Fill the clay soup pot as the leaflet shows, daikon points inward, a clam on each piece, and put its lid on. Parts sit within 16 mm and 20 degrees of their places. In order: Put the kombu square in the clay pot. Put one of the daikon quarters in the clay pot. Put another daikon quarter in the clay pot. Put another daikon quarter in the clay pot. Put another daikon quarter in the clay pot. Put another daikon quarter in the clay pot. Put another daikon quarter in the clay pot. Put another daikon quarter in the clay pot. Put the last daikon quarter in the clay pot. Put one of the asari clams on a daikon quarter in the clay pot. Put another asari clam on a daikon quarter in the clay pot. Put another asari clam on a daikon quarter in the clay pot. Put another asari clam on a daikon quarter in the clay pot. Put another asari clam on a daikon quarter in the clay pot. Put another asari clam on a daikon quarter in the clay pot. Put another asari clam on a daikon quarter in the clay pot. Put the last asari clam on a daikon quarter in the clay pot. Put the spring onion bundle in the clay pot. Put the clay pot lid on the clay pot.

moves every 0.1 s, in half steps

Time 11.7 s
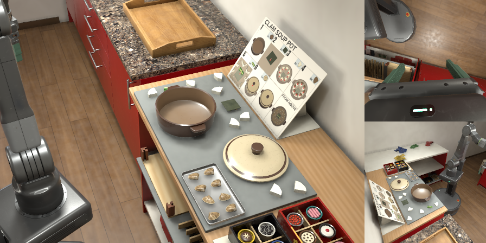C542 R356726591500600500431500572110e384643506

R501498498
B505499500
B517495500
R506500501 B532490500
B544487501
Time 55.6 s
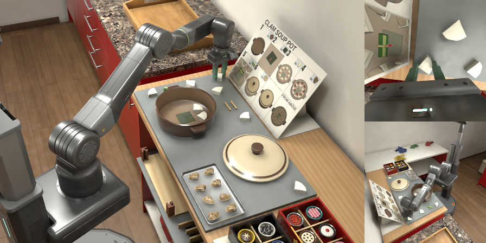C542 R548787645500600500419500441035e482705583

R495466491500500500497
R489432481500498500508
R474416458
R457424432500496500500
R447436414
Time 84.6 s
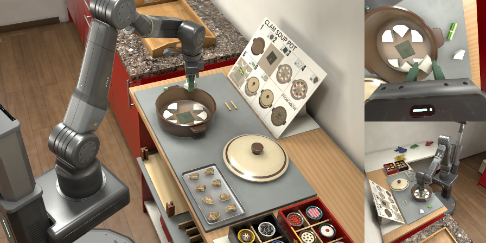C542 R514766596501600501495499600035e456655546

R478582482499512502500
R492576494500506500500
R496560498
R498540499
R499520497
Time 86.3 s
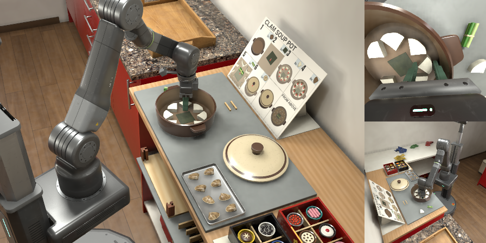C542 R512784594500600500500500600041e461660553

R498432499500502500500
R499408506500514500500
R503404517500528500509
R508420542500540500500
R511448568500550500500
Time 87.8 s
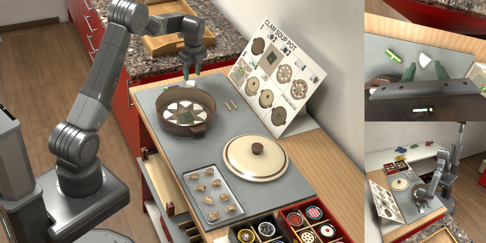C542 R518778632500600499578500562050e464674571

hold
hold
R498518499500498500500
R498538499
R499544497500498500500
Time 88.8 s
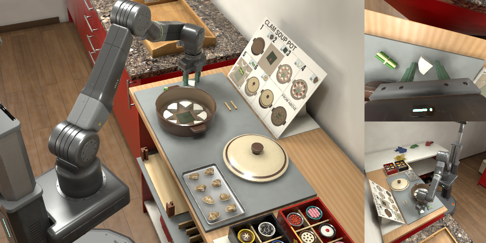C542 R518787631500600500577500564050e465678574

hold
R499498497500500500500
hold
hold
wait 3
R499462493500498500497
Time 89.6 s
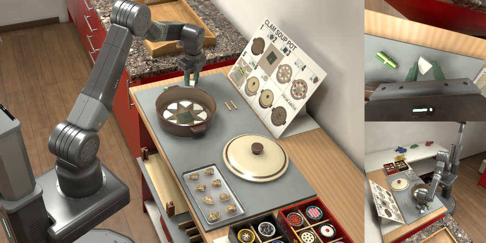C542 R518787631500600500577500564035e465678574

R497426483500492500508
R494406457500482500500
R492412429500470500500
R490432402500462500500
R488460383500458500500
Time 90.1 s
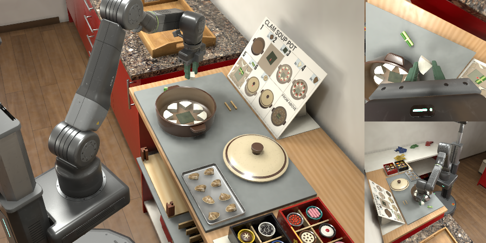C542 R517766617500600500562500578035e460663559

R486488375500454500500
R487506373498452499500
R487522373498452499500
R487532378497454501500
R487540382499458502500
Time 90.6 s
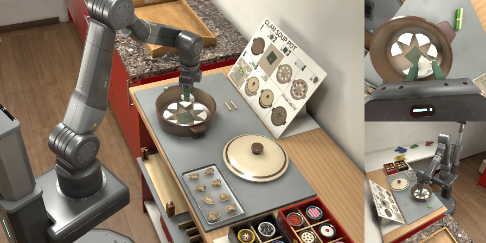C542 R513769584500600500523500597035e456652540

R487546391500462500500
R488548407498472499500
R491546429498482499500
R495544460
R498536486
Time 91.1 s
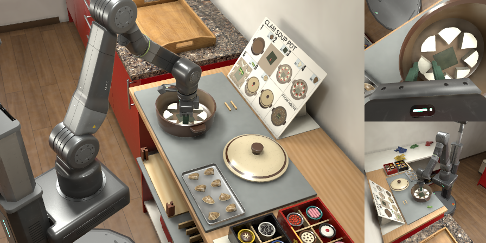C542 R511782562500600500501500600035e459652535

R499520497
R498506499
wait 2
R498498499500500500510
R498498499500500500506
hold
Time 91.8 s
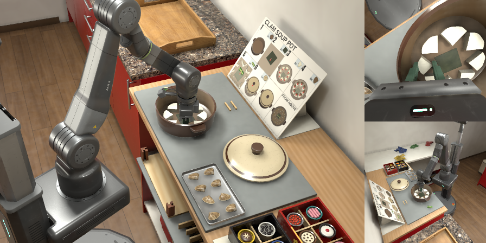C542 R511784562500600500501500600035e460653537

hold
hold
hold
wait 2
R498466499
R499430497
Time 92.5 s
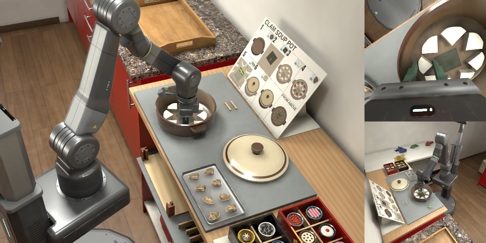C542 R511782562500600500501500600041e459652535

R501404485500504500500
R504396469500510500500
R511408441500514500500
R515430414500518500500
R521458394500520500500
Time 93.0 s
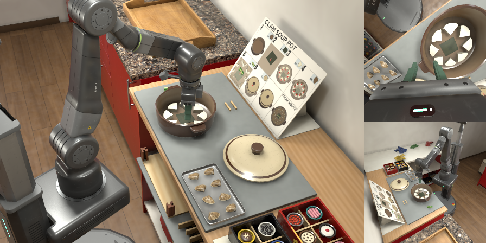C542 R514758550500600500511500599041e446644519

R523482384500522500500
R524500383498524499500
R524512383498524499500
R522522382497524501500
R522530382497524501500
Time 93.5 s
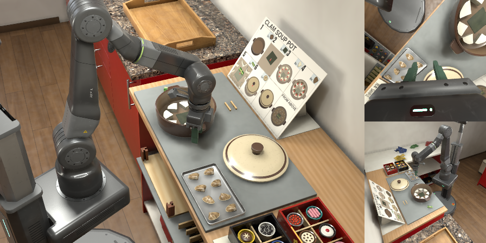C542 R521758519500600500532500595041e447643511

R523536384498522499500
R522540388498522499500
R522542393498520499500
R519544398498516499500
R516544412498512499500
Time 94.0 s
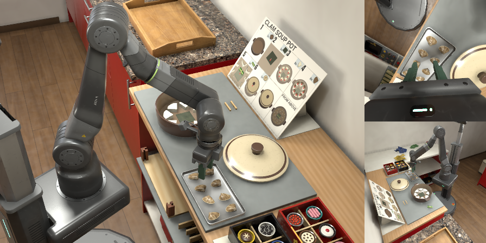C542 R527768489500600500549500587041e460647504

R513540433498508499500
R507538463498506499500
R502534487
R498520499
hold
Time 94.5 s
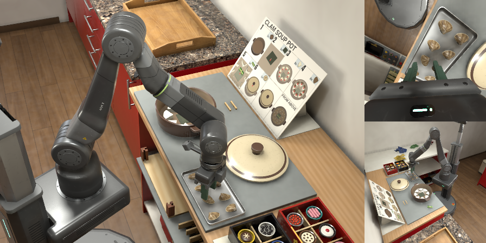C542 R529777480500600500553500585041e469650500

R497500501
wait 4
R498500504
hold
hold
hold
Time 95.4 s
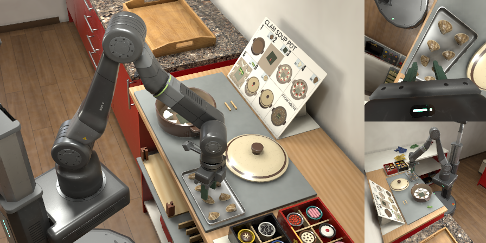C542 R529777480500600500553500585041e469651500

R497520501500488500500
R499540502500480500500
R499542502500486500500
R499532502
R497516501
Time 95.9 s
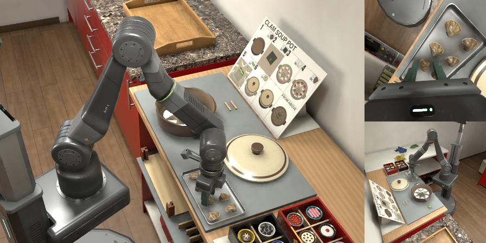C542 R529785480500600500545500589041e475654500

R497504501
hold
R499500502500500500486
hold
hold
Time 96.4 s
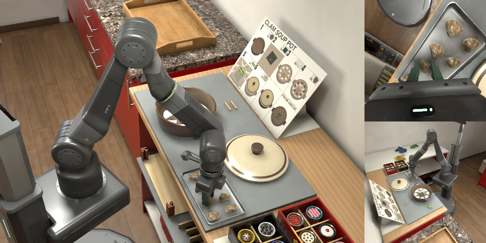C542 R529786480500600500545500589029e476654500

hold
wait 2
R498468499
R498440504
R492436525500498500500
R486448551500494500500
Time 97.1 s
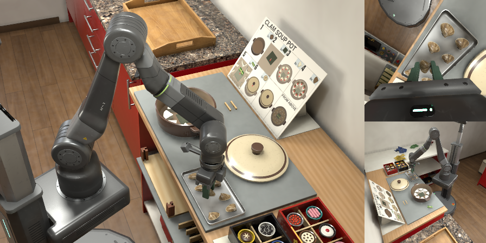C542 R529777482500600500544500590029e468650501

R481450580500490500500
R477450602500488500500
R473452614500486500500
R472458616502486501500
R473462618502484501500
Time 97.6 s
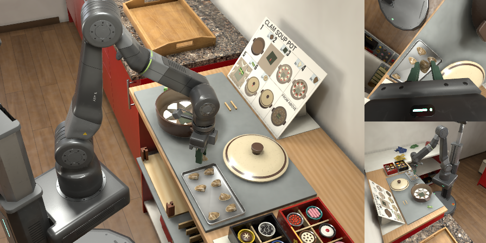C542 R522764509500600499534500594029e453645510

R472468620502482501500
R471476622502482501500
R473484623502482501500
R473498623502482501500
R472514620502482501500
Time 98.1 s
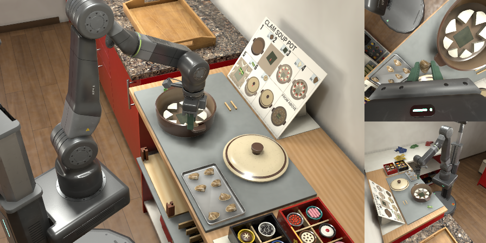C542 R515759541500600499518501598029e446644517

R476542608500484500500
R481566589500488500500
R487580558502490501500
R495578529503492499500
R497562510503496499500
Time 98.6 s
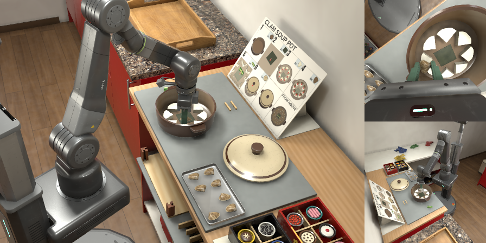C542 R510775561500600499507501600029e454649532

R499542502
R498522499
hold
hold
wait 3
R499498497
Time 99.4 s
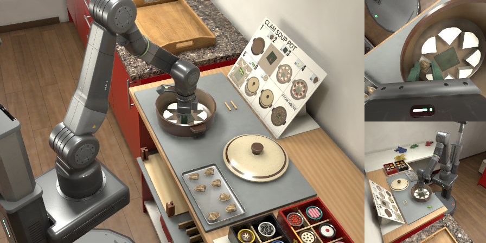C542 R510781562500600500506500600029e458651535

hold
hold
hold
R499500497500500500507
hold
hold
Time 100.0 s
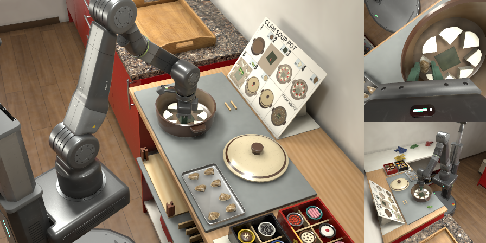C542 R510781561500600500506500600029e458651535

hold
hold
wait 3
R498462499
R500426496500498500500
R508410475500496500500
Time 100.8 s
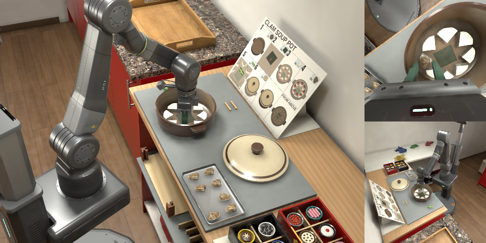C542 R511773561500600500506500600036e453648530

R519416452500492500500
R533436420500488500500
R540460395500486500500
R547482382500484500500
R547496381498482499500
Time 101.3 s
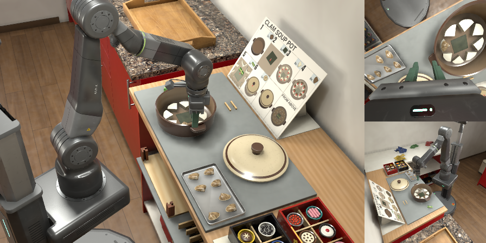C542 R520759539500600501494499600036e449644517

R549506382498482499500
R547514381498480499500
R547520381498480499500
R548522383498480499500
R548526383498482499500
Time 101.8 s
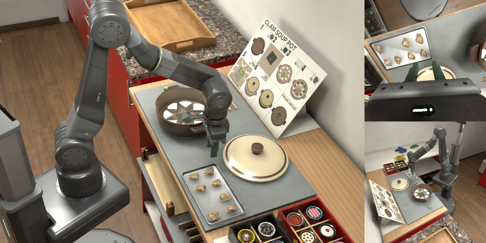C542 R533762507500600501477499597036e460647510

R547530382498482499500
R545532386498484499500
R542534391498486499500
R537534407498490499500
R530534426498492499500
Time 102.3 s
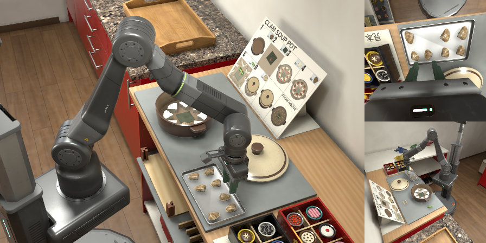C542 R545771478500600501464499593036e476654499

R517534457
R506532483
R499520497498500499500
hold
hold
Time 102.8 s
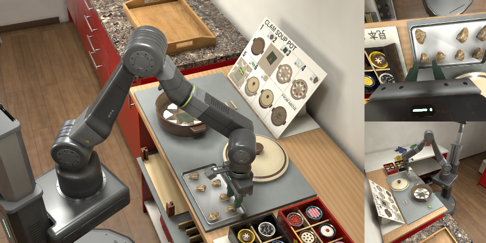C542 R548777472500600500462500592036e482658496

R499498502
hold
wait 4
R496520503500498500500
R496540503500496500500
R497544501
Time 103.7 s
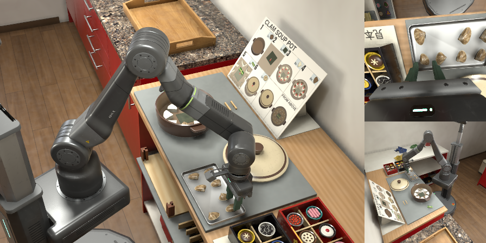C542 R548781473500600500461500592036e484659496

R497534501
R497516501
R497504501
hold
R497498501500500500490
hold
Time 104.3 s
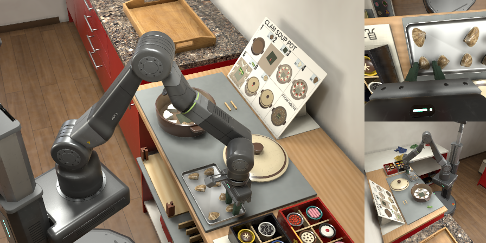C542 R548786473500600500460500592036e487661496

hold
hold
hold
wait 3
R498468499
R496440505
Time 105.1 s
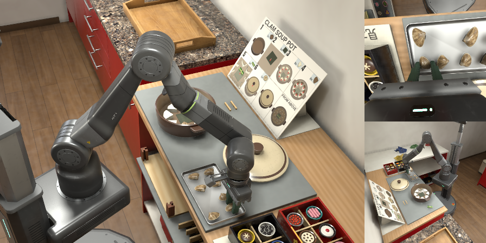C542 R548784473500600500460500592028e486660496

R485440526498492499500
R471454555500484500500
R457462584500474500500
R447464603500466500500
R443468612500458500500
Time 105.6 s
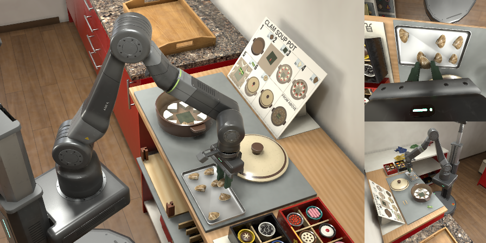C542 R539771489500600500444501583028e471651504

R440470613500452500500
R440474613502448501500
R441476616502446501500
R441480616502444501500
R440482618502442501500
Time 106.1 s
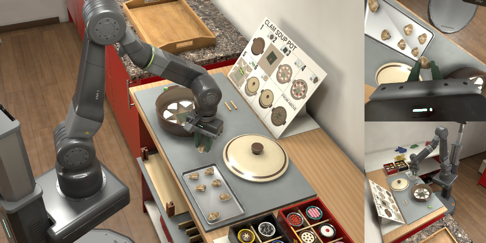C542 R523764520500600500412501548028e453645513

R440486618500444500500
R440492618500444500500
R441498616502446501500
R441508616502450501500
R444524610502456501500
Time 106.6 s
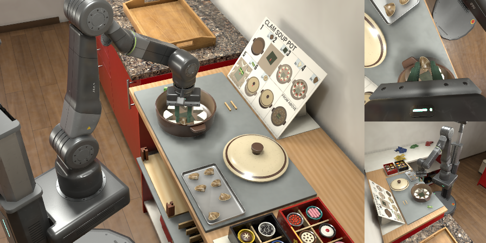C542 R507763551501600499400501499028e444644520

R448542601502462501500
R464558574502470501500
R479568543502478501500
R491562518
R497544505
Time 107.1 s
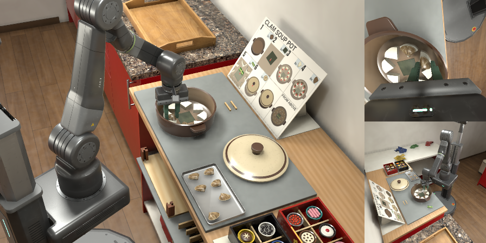C542 R499778568500600500403500475028e449648534

R500522500
hold
R499500497
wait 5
R499500497
hold
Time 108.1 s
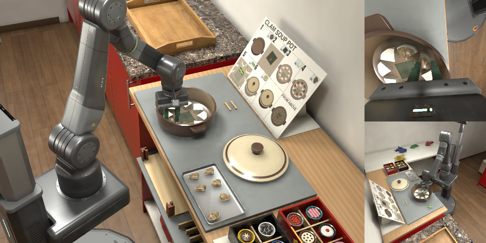C542 R499781567500600500403500475028e451649536

hold
hold
R500498500500500500507
hold
hold
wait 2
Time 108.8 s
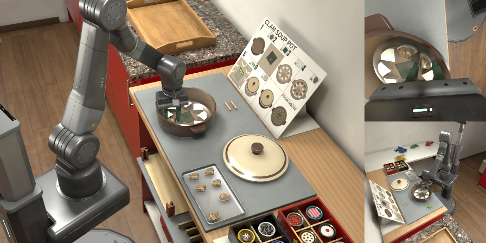C542 R499781568500600500403500475035e451649536

hold
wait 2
R499464497
R501430494500500500503
R507414472500504500500
R516420445500508500500
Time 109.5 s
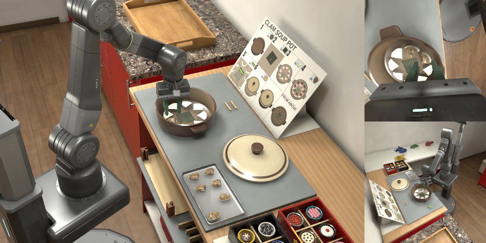C542 R500767564500600500403500477037e445645527

R525438417500512500500
R533460396500514500500
R537480384500518500500
R538494381498518499500
R538502381498520499500
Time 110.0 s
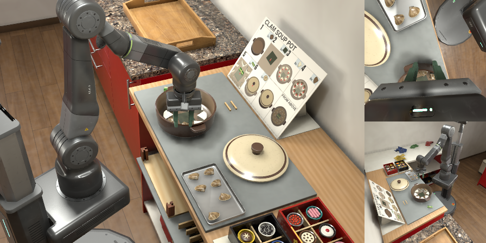C542 R510759535500600501400500492038e441642514

R538508381497520501500
R538514381497520501500
R539516381498522499500
R538518381498522499500
R538522381498520499500
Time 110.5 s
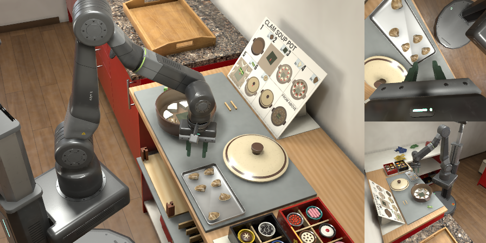C542 R520763503500600501401500512038e449644508

R538526383498518499500
R539528383498518499500
R538530387498516499500
R535530392498514499500
R529530409498510499500
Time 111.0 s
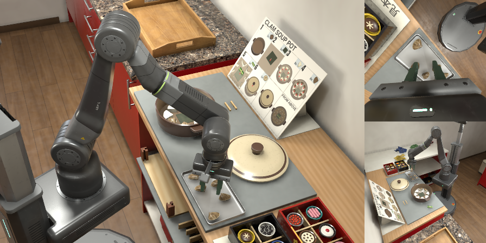C542 R531770473500600501404500526038e465649499

R522530428498506499500
R511532459498504499500
R503530484
R501520498
R500506500498500499500
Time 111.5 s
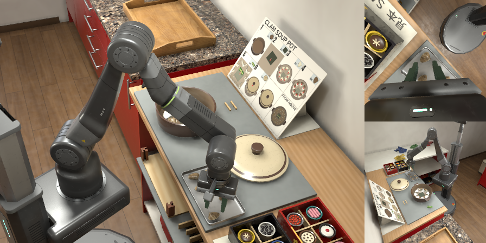C542 R533777466500600501404500529038e474653494

R499500502
hold
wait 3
R496498503
hold
hold
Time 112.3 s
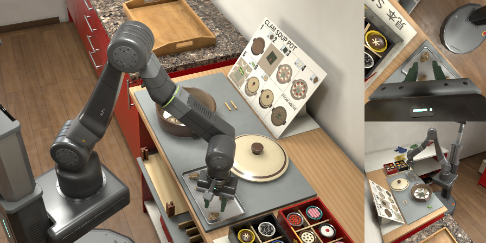C542 R533777466500600500404500529038e473653494

hold
R498520504
R498540504500502500500
R498544504
R499534502
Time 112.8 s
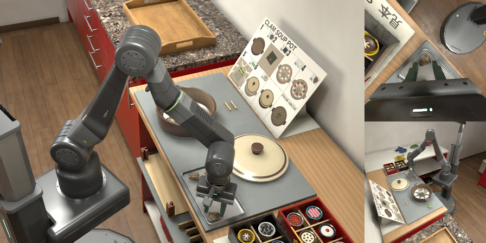C542 R533785466500600500404500529038e478655493

R497518501
hold
hold
R499498502500500500493
hold
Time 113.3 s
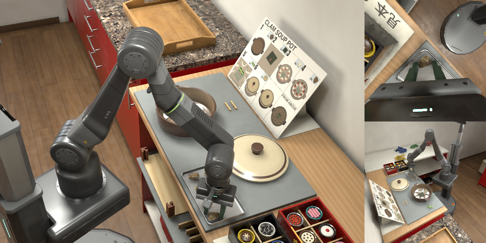C542 R533786466500600500404500529038e480657493

hold
hold
hold
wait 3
R497468512
R495438529
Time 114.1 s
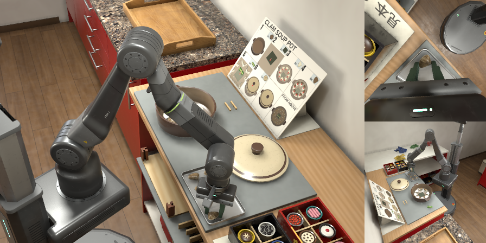C542 R533784467500600500404500529032e478655494

R492428561498498499500
R491436591500496500500
R491446609500494500500
R490458615500494500500
R488466619502494501500
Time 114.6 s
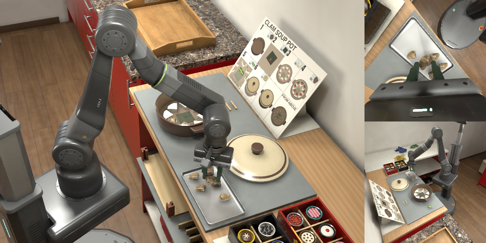C542 R531768491500600499403501526032e463648505

R487470621502492501500
R487476621502492501500
R488480624502492501500
R488484624500492500500
R488490624500494500500
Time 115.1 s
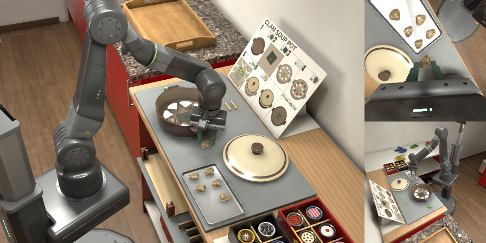C542 R528762524500600499402500519032e455646515

R488494624502494501500
R488500624502492501500
R490508624503492499500
R489518622
R491532605502496501500
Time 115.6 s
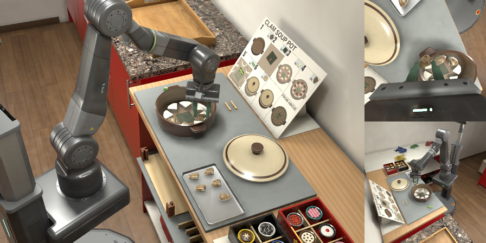C542 R524763557500600499401500513032e456648527

R493548583502496501500
R497564547
R497570519
R499558502
R498540499
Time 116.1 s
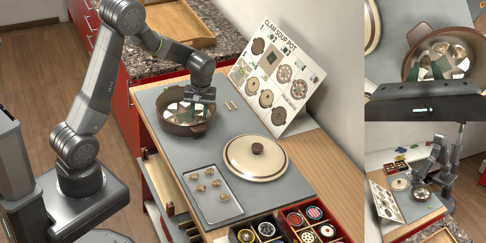C542 R523778569500600500401500511032e464655538

R499520497
hold
hold
R498498499
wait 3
R497498496
hold
